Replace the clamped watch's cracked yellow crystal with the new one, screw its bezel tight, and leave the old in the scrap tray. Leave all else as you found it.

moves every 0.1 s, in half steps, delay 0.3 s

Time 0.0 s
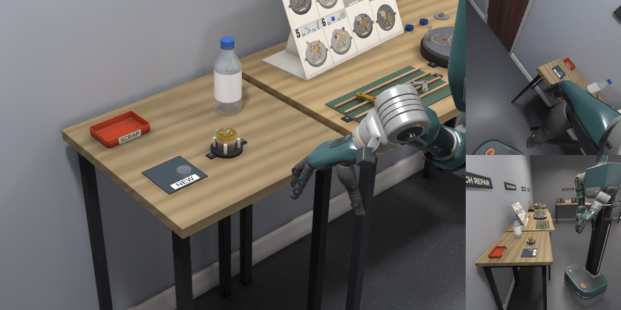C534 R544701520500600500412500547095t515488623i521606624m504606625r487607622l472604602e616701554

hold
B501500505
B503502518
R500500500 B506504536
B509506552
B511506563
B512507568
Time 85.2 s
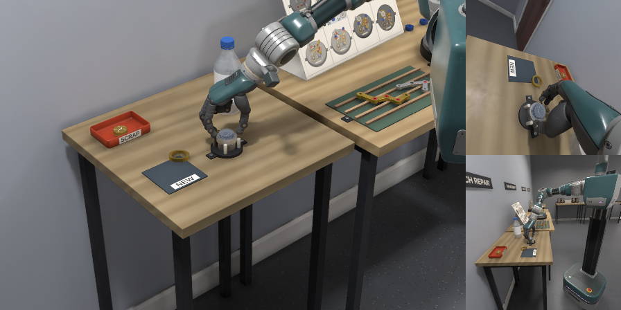C534 R498721610498600500400498494041t515519624i524575626m507575625r490540565l478540558e589643651

R501488498
R490478494500502500500
R472472489498504501500
R446478480496506501500t500494500i500506500m500506500
R426488473496508501500t500493500i500507500m500507500
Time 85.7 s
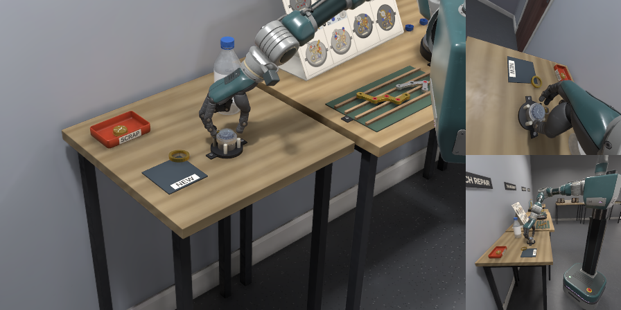C534 R497720610498600500400498495040t515519624i524575626m507575625r490540566l479539560e590643651

R417500470496508499500e419510477
R417508470496508499500e417510472
R433522475496508501500
R458540483494510502500
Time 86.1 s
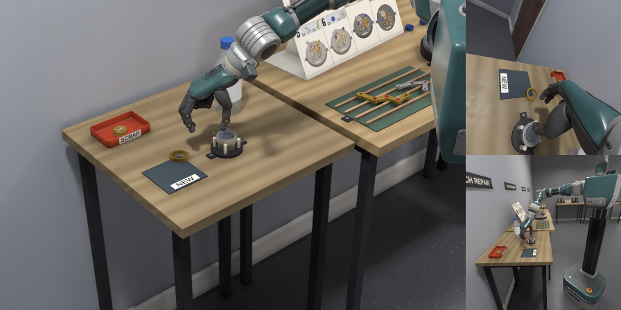C534 R488716607497600497400497499050t515514624i524580626m507580625r490540566l479539560e581644649

R481546493496508501500
R495542497496508501500
R499528498
R501512498
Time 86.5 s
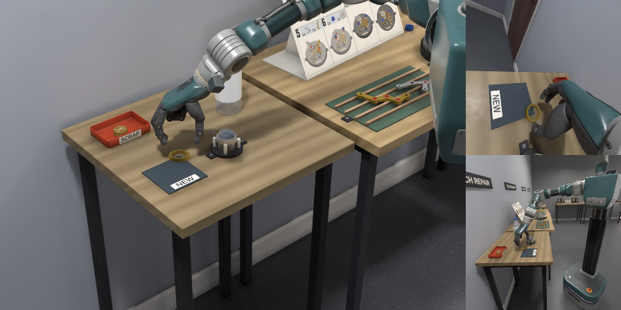C534 R472722602498600493400498506054t515512624i524582626m507582625r490540566l479539560e567647643

R501500498
hold
hold
R501500498
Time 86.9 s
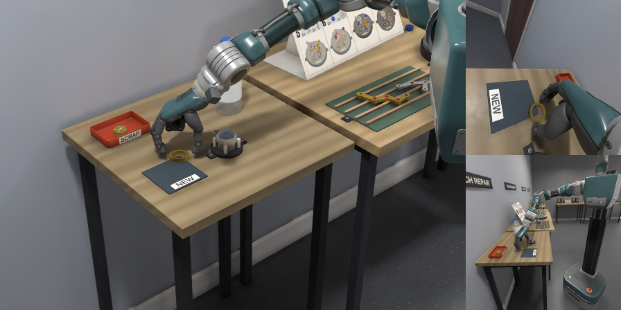C534 R472727602497600492400498508054t515512624i524582626m507582625r490540566l479539560e565651642

R501504498
R501508496
R501510496
R501510496
R501510498
R502510499
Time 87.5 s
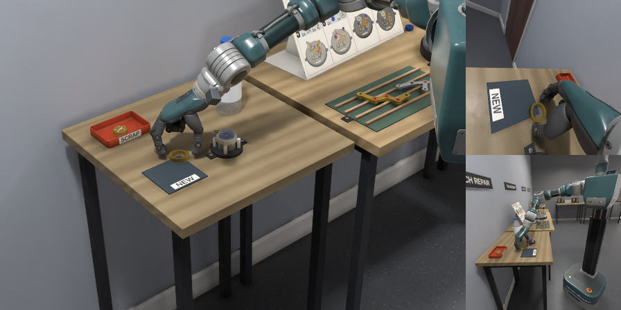C534 R472728602497600492400498508054t515512624i524582626m507582625r490540566l479539560e565651642

R504510499
R503498497
Rm499501501
hold
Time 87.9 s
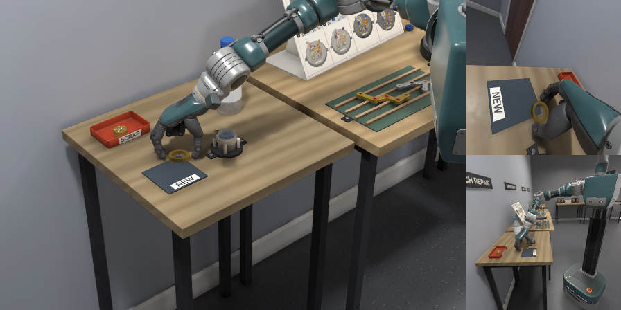C534 R472730601497600492400498508054t515512624i524582626m507581625r490540566l479539560e565652641

hold
hold
hold
Rt500504500i500497500m500496500
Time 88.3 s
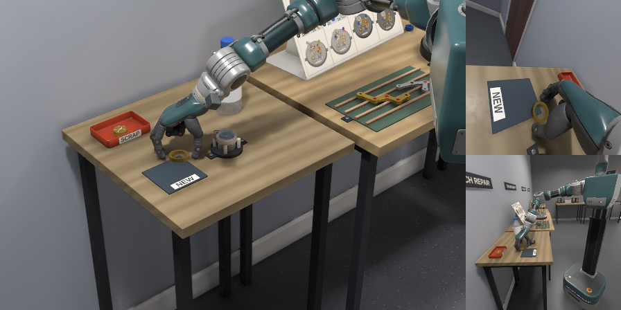C534 R472730601497600492400498508054t515512624i524582626m506582626r490540566l479539560e565652641

Rt500509500i500491500m500491500
Rt500512500i500488500m500488500
Rt500503500i500499500m500498500
Rt501506499i499499499m500498499r500500498l500500498
Rt501512498i499497499m500496498r500500497
Rt501513498i499494499m500495498r500500497l501500497
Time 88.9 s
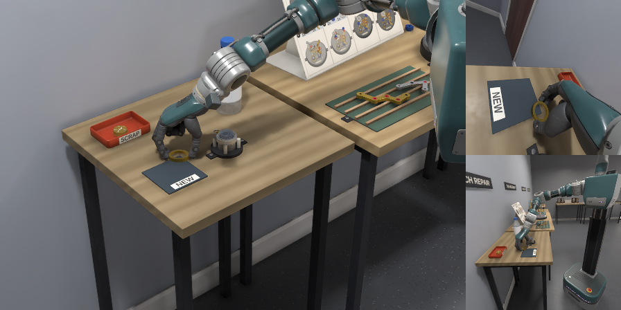C534 R472730601497600492400498508040t515519625i524574626m506574626r490540566l479539560e565652641

Rt501514498i500492499m500492498r500500497
Rr500500497l501500498
Rr500500497l500500498
Ri499493499r500500497l500500498
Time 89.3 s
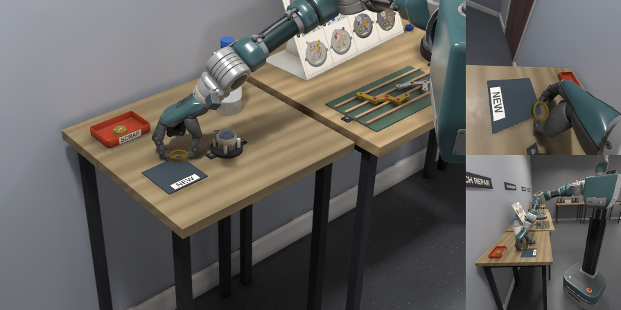C534 R472730601497600492400498508038t515521624i523575625m506575625r490540563l479539557e565652641

hold
Rt501514497r500501497l500501498
hold
hold
R502492499r499501499l500501498
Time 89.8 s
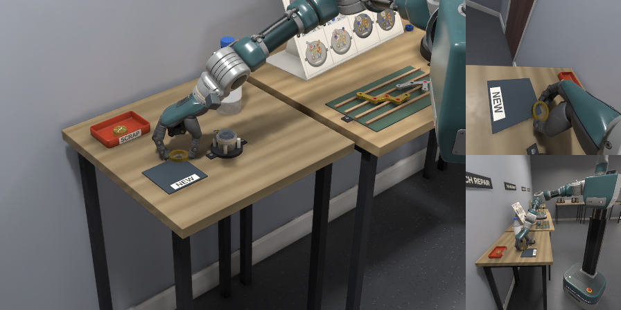C534 R472730601497600492400498508038t515521624i524574625m506574625r490540559l479539554e565652641

R502486499
R501480498
R501480498r500501499
R499478498501492502500
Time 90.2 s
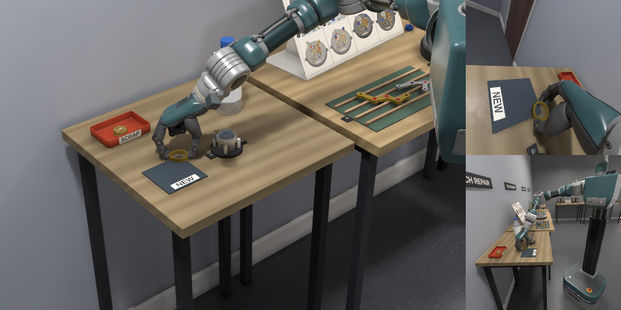C534 R472730601497600492400498508038t515521624i524574625m506574625r490541557l479541552e565652641

R501476498500480500500
R502472499500468500500
R504470499500460500500
R509470502500452500500
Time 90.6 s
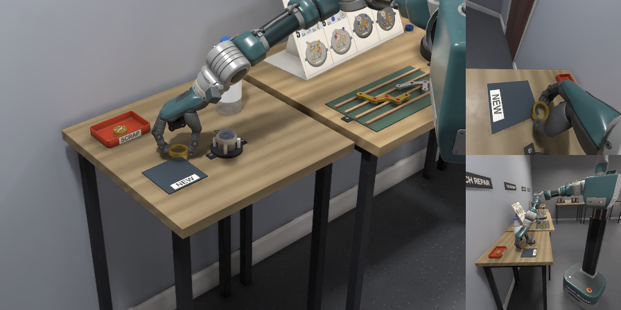C534 R472726601497600492400498506038t515521624i524574625m506574625r490542556l478541551e566651642

R515472502502446499500
R520476505502442499500
R526480505500438500500
R529486506500434500500
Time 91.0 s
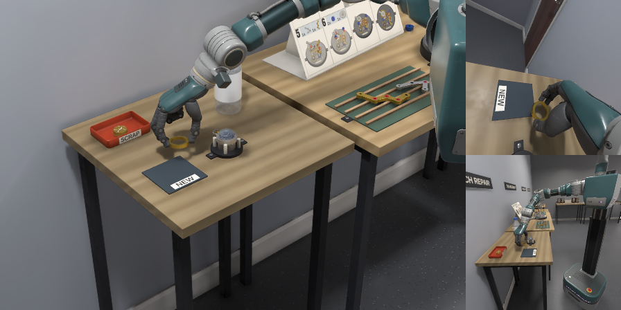C534 R473721602499600492402498479038t515521624i524574625m506574625r490542556l478541551e567646644

R531490506501428502500
R530492504499424502500
R533494505499424502500e476512488
R533496505500422500500e470508483
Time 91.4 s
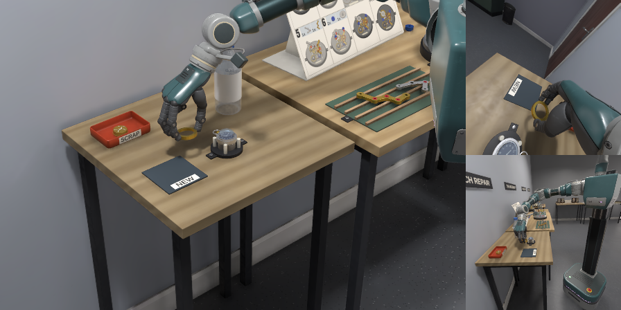C534 R477717604502600494420498440038t515521624i524574625m506574625r490542556l478541551e569646645

R531496508501422502500e465508481
R531498508501422502500e460510478
R531498508501422502500e456508475
R529498506501422502500e455506473
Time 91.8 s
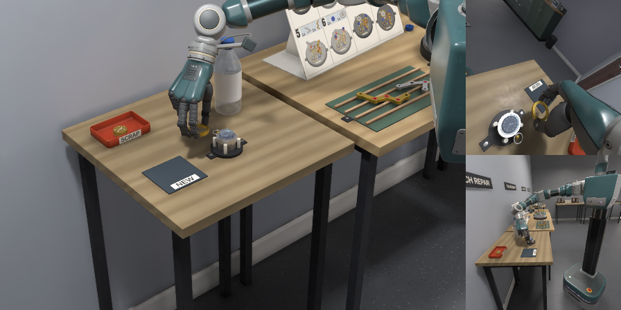C534 R484716606503600496463497407038t515521624i524574625m506574625r490542556l478541551e566649642

R527498507501424502500e455500473
R525500507500428500500
R524500506500430500500
R522502504500434500500
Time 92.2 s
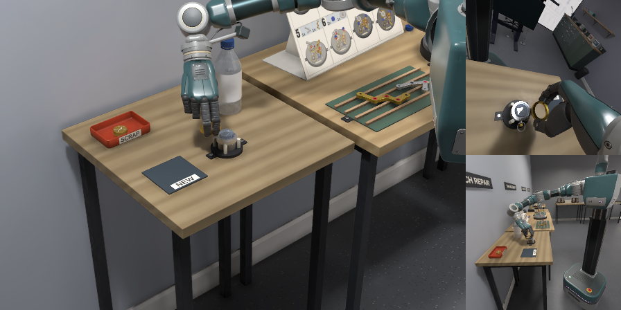C534 R489716607503600497511497401038t515521624i524574625m506574625r490542556l478541551e558650638

R520502505498438501500
R518504505498444501500
R516504504500450500500
R513506501500456500500e482496487
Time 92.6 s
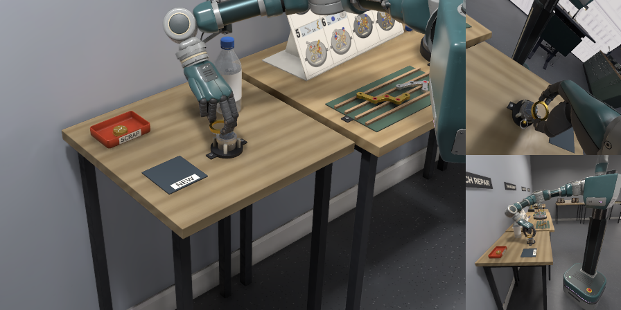C534 R494716609503600499563497422038t515521624i524574625m506574625r490542556l478541551e552650634

R508508500500462500500
R504508499500474500500
R501508498500486500500
R501506498
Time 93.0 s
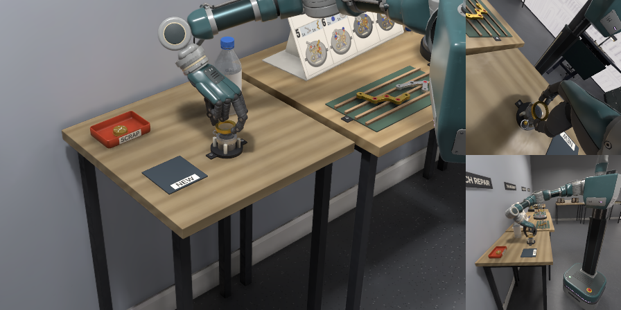C534 R497718610502600499587497451038t515521624i524574625m506574625r490542556l478541551e549650631

hold
hold
hold
hold
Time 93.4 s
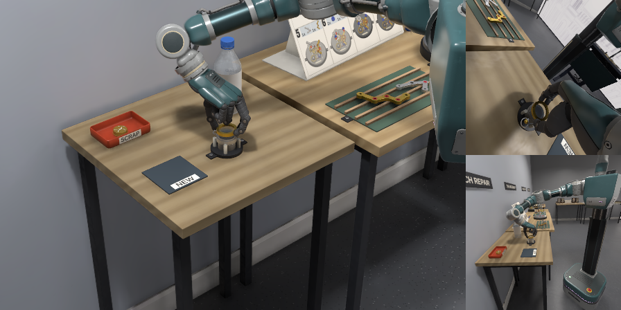C534 R497720610503600499593497463038t515521624i524574625m506574625r490542556l478541551e547650630

R501500498
R502504499
R502508499
R502510499
R501512498
R501510498
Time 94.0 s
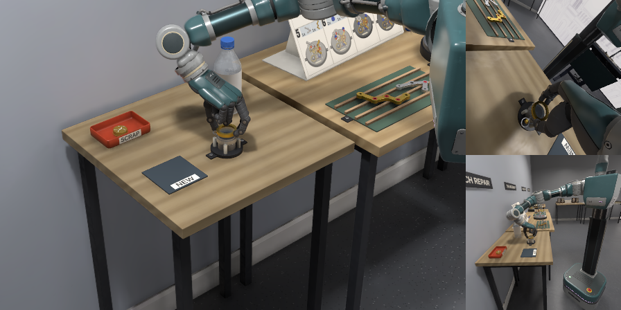C534 R497720611503600499593497462038t515521624i524574625m506574625r490542556l478541551e547651630

R503508497
R503498497
hold
hold
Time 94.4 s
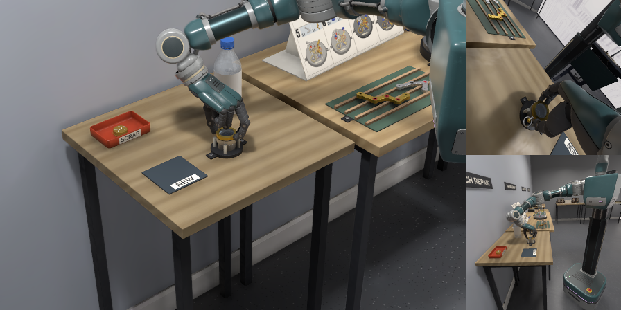C534 R497722611502600499593497462038t515521624i524574625m506574625r490542556l478541551e547652629

hold
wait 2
R503500497501516504500
R505500496504536505500
R506500498504568505500
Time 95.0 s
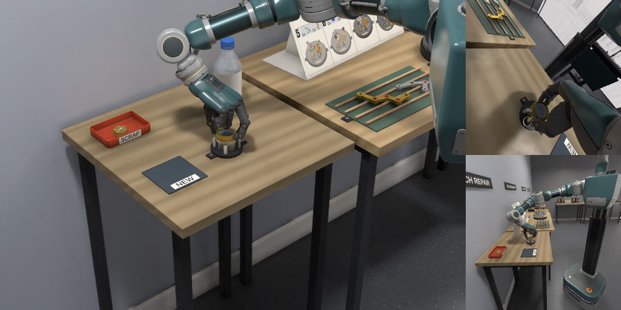C534 R497722611502600499593497462038t515521624i524574625m506574625r490542556l478541551e547652629

R503502497502596501500e552504537
R504502499501612502500t501515497m500495499r500501500
R504502499501616502500
R504502499501618502500e589488550
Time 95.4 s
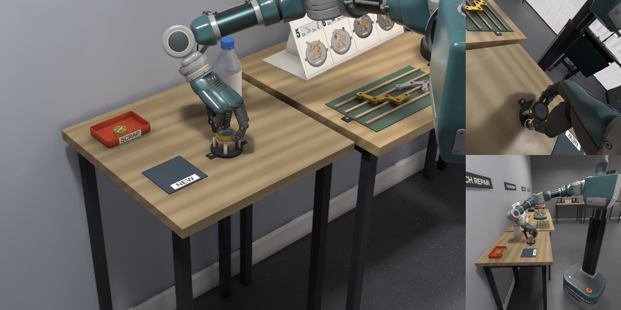C534 R497722611500600500580501440038t515520624i524573625m506574625r490542556l478541551e551652633

R503502497501618502500
R503502497501614502500
R504502499501610502500
R502504499502594501500
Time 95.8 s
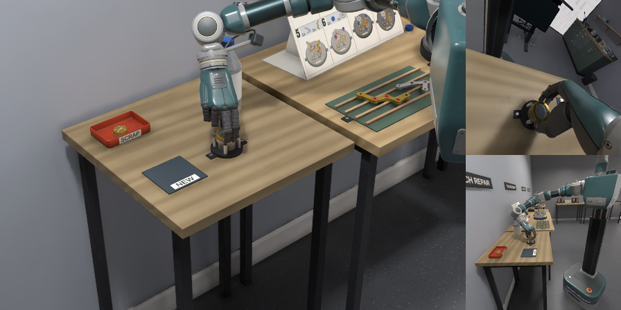C534 R498722611500600501511501401038t513520624i524573625m506574625r490543556l478541551e568651643

R501502498502578501500
R501502498502568501500
R504502499501564502500t504514498m500493499
R504502499501562502500
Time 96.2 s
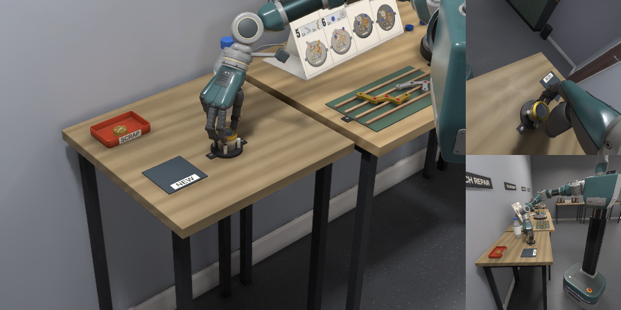C534 R498722610500600500439500420038t513521624i524574625m506575625r490543556l478541551e584647649

R503504497502560499500
R503504497502560499500
R501502498502564499500
R501502498502572499500
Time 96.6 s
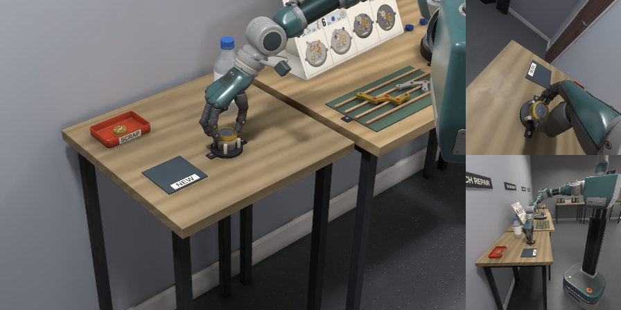C534 R498722610500600500413499451038t514521624i524574625m506575625r490543556l478541551e590644651

R501502498502578501500
R501502498502588501500e459524489
R501502498502602501500
R499502498504612499500
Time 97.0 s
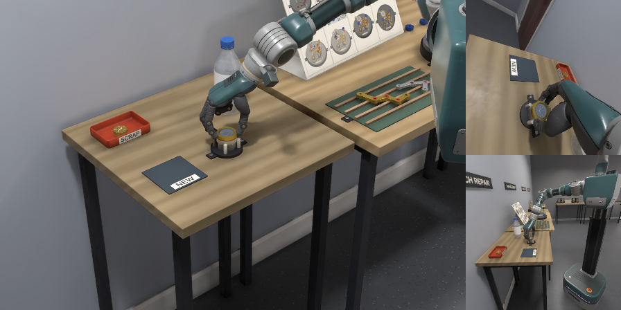C534 R498722610500600499400500500038t515521624i524574625m506575625r490543556l478541551e589646650

R499502498504616499500e410544461
R501500498504618499500
R501500498504618499500
R501502498502618499500e425542447
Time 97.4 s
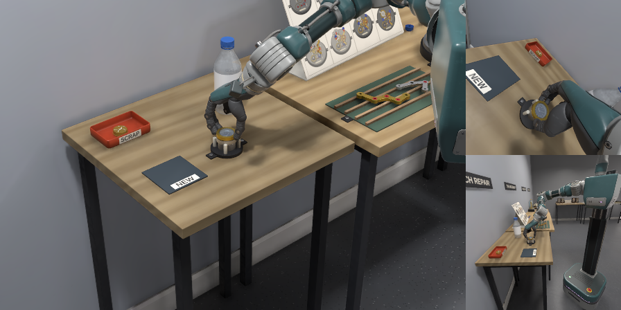C534 R498722610499600499417500556038t515521624i524574625m506574625r490543556l478541551e578653647

R501500498502616499500e431530449
R501500498504602499500e439500461
R501500498504576499500e453482474
R502498499502548499500t500507498i499496499m500497499e469476486
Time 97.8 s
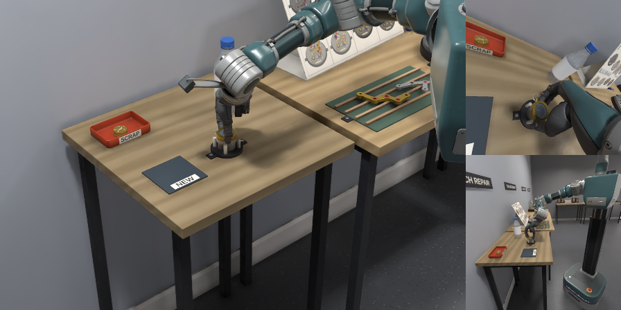C534 R497722610499600499497501600038t515521625i524574625m506574625r490543556l478541551e562662637

R502500499500524500500t500499500i500499500m500499500
R504500499i500501500m500501500
R504500499499496498500t501499500i500502500m500502500
R504500499499480498500t501499500i500503500m500503500
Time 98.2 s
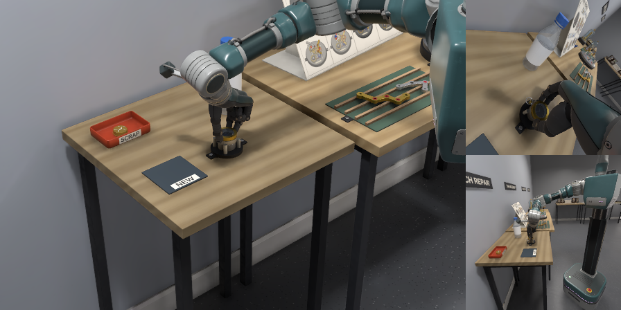C534 R497722610499600500551500586038t515520624i524574625m506574625r490543556l478541551e552660631

R502500499500462500500t500498500i500503500m500503500
R502498499500436500500t499493500i500505500m500505500r500499502l500500502
R502498499500410500500r500498506l500499503e537470535
R500498500500394500500t499496500r500499505l501498506
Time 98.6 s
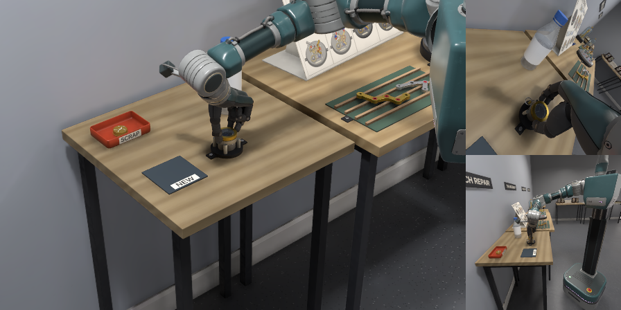C534 R498723610500600500549500587043t516518624i524576625m506576626r490543556l478541551e552659631

R501498498500388500500t499500500
R501498498500388500500t500501500r500500502l500500503
R501498498498388501500r500500502l500500502
R499500498498388499500r500500502l500500502e588466539
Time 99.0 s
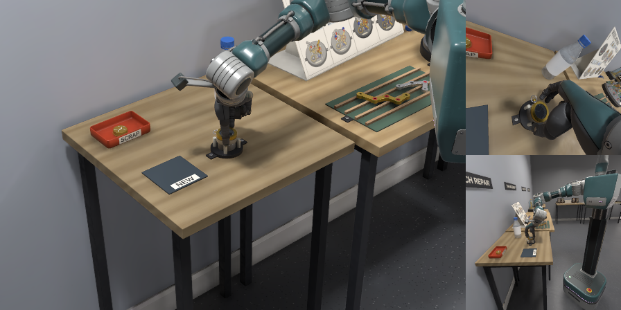C534 R498723611500600500493500600054t515511625i524581625m506581626r490541561l478540554e559654638

R499500498499388498500r500500502
R499498498498394501500
R502498499498406501500r500499501e554470516
R502498499498418501500r500499501
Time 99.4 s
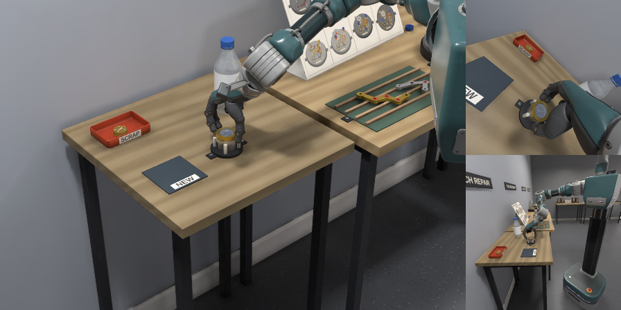C534 R498723610501600500423500563053t515512624i524581625m506581626r490541564l478539558e576648647

R499498498498428501500
R500500500498438501500
R500498500498444501500
R500498500500444500500
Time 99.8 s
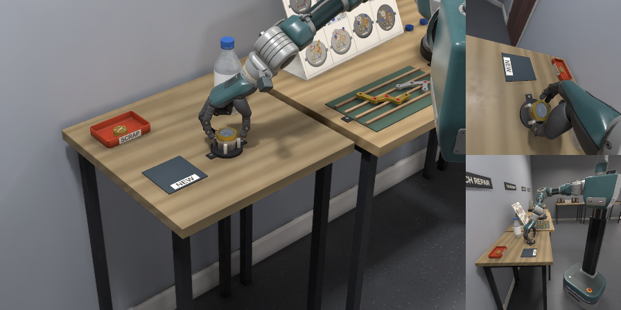C534 R498722610500600501400500499053t515512624i524581625m506581626r490541565l478539559e587642650

R501498498500444500500
R501500496499442498500
R503498495498440499500
R503498495498438501500e479526493
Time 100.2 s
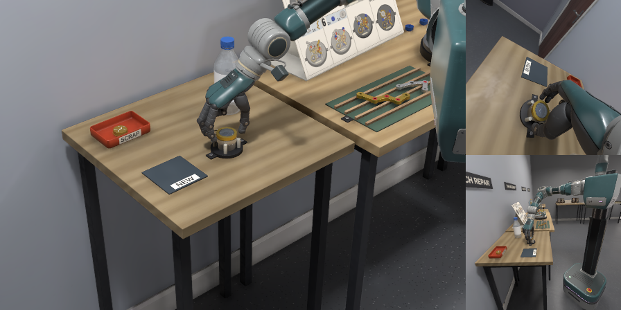C534 R498722610500600500407500463053t515512624i524581625m506581626r490540566l478539559e587640650

R503498495498422501500
R503500495499402498500
R499498496498390501500
R501498496498386501500
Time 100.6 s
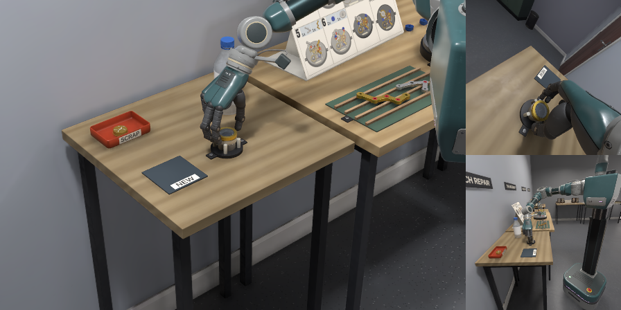C534 R497722610500600500434500425053t515512624i524581625m506581626r490540566l478539559e584643650

R503498497499386498500
R503498497499386498500
R501496498501388498500e414498447
R502496499502388499500t500502500i499498500m500498500
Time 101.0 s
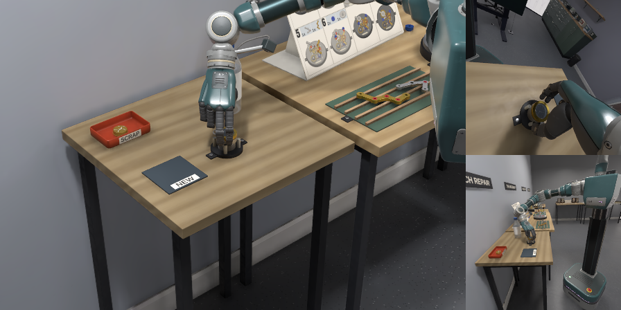C534 R497723610499600500502500400053t515512624i524581625m506581626r490540566l478539559e569649644

R501496502502404499500t500507500i499493500m500492500e442490458
R502500501502426499500t500512500i500488500m500488500
R502498501502456499500t500502500i500499500m500499500
Rt500504499i500501500m500501499r500500499
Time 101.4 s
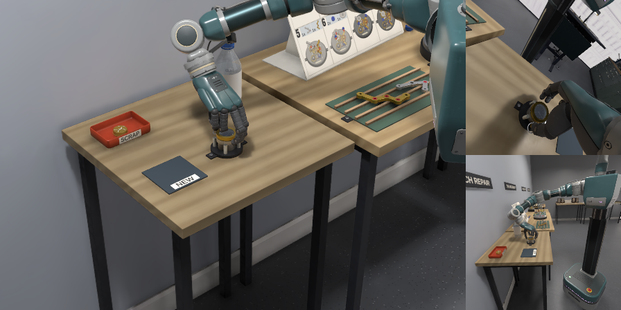C534 R498722610499600499574500432053t515513625i524580625m506581626r490540566l478539559e552650634

Rt500510498i499498499m500499498r500500497l501500497
Rt500514497i499495499m500495498
Rm500496499r500500497
Rt501515497i500493499m500494499r500500497l500500498
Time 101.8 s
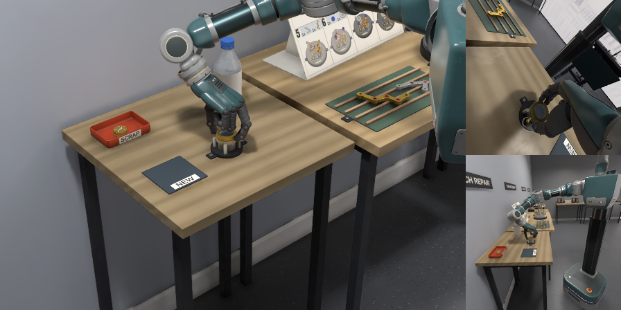C534 R498723610500600499593500462042t516517625i524575626m506575626r490540566l478539559e548649631

R503498497l500500498
Rr500500497l500501498
Rl501501498
R503498497502512499500i499495499r500501497l500501498
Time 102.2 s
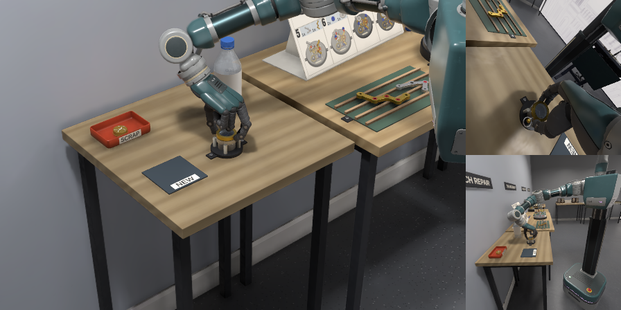C534 R498723610500600499593500462039t516519624i523573625m506573624r490540561l479539556e547649631

R503498497502530499500l500501498
R503500497501562502500e527502521
R503500497501594502500r499501499l500501499
R503500497502612501500
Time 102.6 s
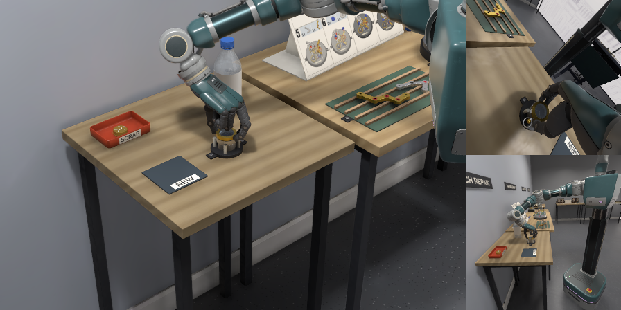C534 R498723610500600500590500457038t516519624i524573625m506573624r490541558l479541553e548649631

R501502498501616502500e576498549
R501500498501594502500r500501499
R501498498500564500500
R501500498500546500500
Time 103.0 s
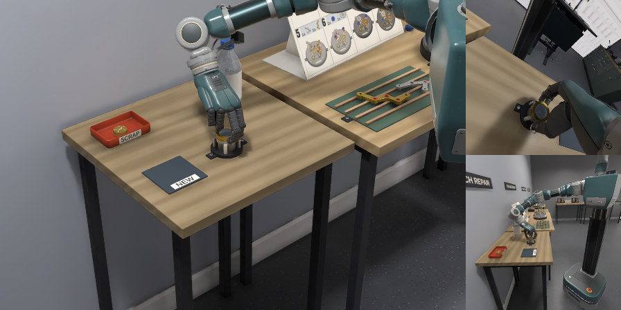C534 R498723610500600500555500416038t515519624i524573625m507573624r490542557l478542551e557650637

R501500498501540502500
R503500497501540502500
R501500498500540500500
R501500498500562500500t503515498r500501500
